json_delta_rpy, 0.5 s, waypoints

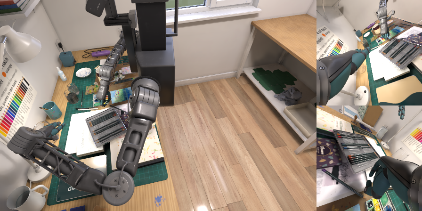R 353 -68 812, -1 1 -100, 43 90 0, 5, tips 18 32 106, 18 62 108, 6 43 74, -10 41 66. L 450 331 991, -1 0 -100, -35 94 0, 30, tips 56 -104 74, 27 -143 97, 4 -154 102, -18 -145 98. Base. Camera -42 733 1678, 4 -67 -75, -100 -1 -5

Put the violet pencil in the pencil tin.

{"right": {"position": {"x": -7.9, "y": -24.3, "z": -30.3}, "rotation": {"roll": -0.4, "pitch": -0.2, "yaw": -4.2}, "thumb": {"thumb_x": 0.1, "thumb_y": -0.1, "thumb_z": 0.0}, "index": {"index_x": 0.0, "index_y": -0.3, "index_z": 0.0}, "middle": {"middle_x": 0.0, "middle_y": 0.1, "middle_z": -0.1}, "ring": {"ring_x": 0.0, "ring_y": 0.0, "ring_z": -0.6}}, "left": {"position": {"x": 0.2, "y": 0.2, "z": 0.0}, "rotation": {"roll": 0.1, "pitch": 0.0, "yaw": 0.0}, "thumb": {"thumb_x": 0.1, "thumb_y": 0.0, "thumb_z": 0.0}, "index": {"index_x": -0.1, "index_y": 0.0, "index_z": 0.0}, "middle": {"middle_x": 0.0, "middle_y": 0.1, "middle_z": -0.6}, "ring": {"ring_x": 0.2, "ring_y": -0.2, "ring_z": -0.5}}, "base": {"forward": -0.2, "left": 0.0, "turn_left": 0.0}}
